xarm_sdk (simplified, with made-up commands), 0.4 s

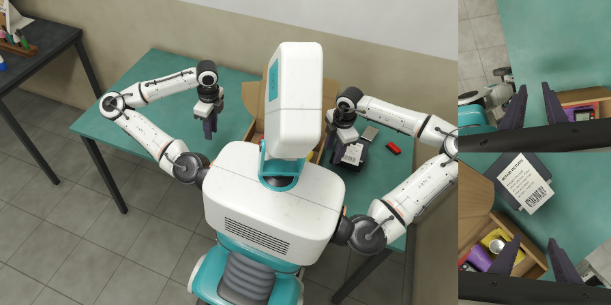R 399 -120 143, 6 -5 -100, -77 -63 -1, 53. L 282 301 177, 0 0 -100, 100 1 0, 30. Base. Camera -400 -76 1018, 58 26 -77, 41 -91 1
right.set_servo_cartesian([399.3, -120.2, 143.2, -179.2, -4.4, -50.8])
right.set_gripper_position(355)
left.set_servo_cartesian([282.0, 301.0, 177.3, 180.0, 0.1, 90.5])
left.set_gripper_position(197)
base.move(0.0, 0.0, 0.0)

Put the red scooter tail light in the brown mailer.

right.set_servo_cartesian([416.9, -198.0, 143.0, -179.6, -0.7, -66.3])
left.set_servo_cartesian([282.1, 300.9, 177.4, 180.0, 0.1, 90.5])
